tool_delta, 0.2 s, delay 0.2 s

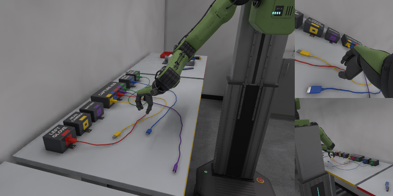R -18 436 840, -9 99 10, -71 -13 69, 28, tips 15 25 125, 24 68 126, 7 69 125, -10 40 66. Base. Camera 517, 0 41 91, 100 1 0

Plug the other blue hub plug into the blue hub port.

R500501500500500500499t500500500i500500500m500499500r500500500 B477499542
